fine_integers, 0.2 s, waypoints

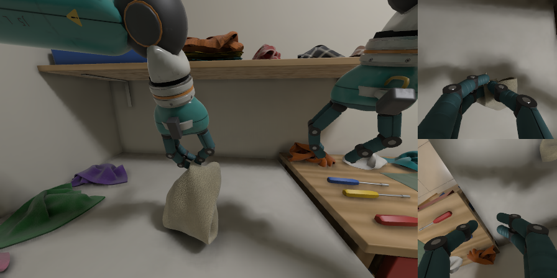R 460 -224 984, 27 -1 -96, 42 90 10, 31, tips 0 -24 145, 12 23 146, -12 23 146. L 479 53 949, 43 -9 -90, -8 -99 6, 0, tips 0 8 145, 12 -5 147, -12 -7 147. Base. Head 3 17. Camera 201 5 1085, 95 5 -30, 5 -100 0
45956,-22443,98428,6340,28048,663,3053,0,-2432,14529,1151,2326,14641,-1151,2336,14649,47927,5263,94933,29885,-995,6737,0,0,813,14523,1151,-496,14678,-1151,-703,14719,0,0,0,516,3003

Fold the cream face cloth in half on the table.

45958,-22443,98395,6340,28048,662,3014,0,-2404,14536,1152,2346,14650,-1151,2336,14645,48269,4334,94937,29561,-2547,6750,0,0,-2485,12248,1151,2103,13089,-1152,2159,13093,1,-1,0,539,3012
